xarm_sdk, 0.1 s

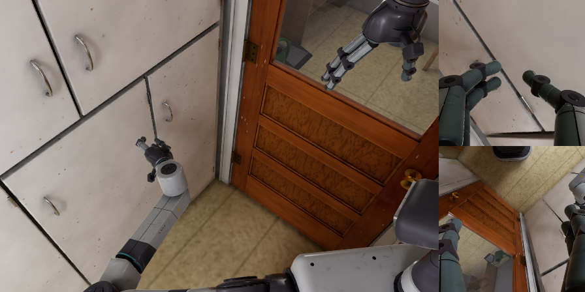R 359 2 1509, 2 -1 -100, 0 100 -1, 126, tips 0 -75 146, 12 74 147, -12 74 147. L 646 455 985, 87 31 -39, -2 80 60, 27, tips 0 22 145, 12 -21 146, -12 -21 146. Camera -96 342 1946, 59 -10 -80, -11 -99 4
right.set_servo_cartesian([358.9, 2.2, 1509.1, -179.5, 1.0, -179.9])
right.set_gripper_position(850)
right.move_thumb(0.0, -74.9, 145.6)
right.move_index(11.5, 73.6, 146.7)
right.move_middle(-11.5, 73.6, 146.7)
left.set_servo_cartesian([646.1, 454.6, 985.3, 122.7, 44.2, 133.8])
left.set_gripper_position(179)
left.move_thumb(0.0, 22.5, 145.2)
left.move_index(11.5, -21.2, 146.4)
left.move_middle(-11.5, -21.2, 146.4)

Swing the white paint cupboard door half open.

right.set_servo_cartesian([358.9, 2.7, 1509.1, -179.4, 0.9, -179.9])
left.set_servo_cartesian([671.3, 424.2, 978.1, 120.8, 53.1, 135.8])
left.set_gripper_position(182)
left.move_thumb(0.0, 22.3, 145.2)
left.move_index(11.5, -21.3, 146.4)
left.move_middle(-11.5, -21.3, 146.4)
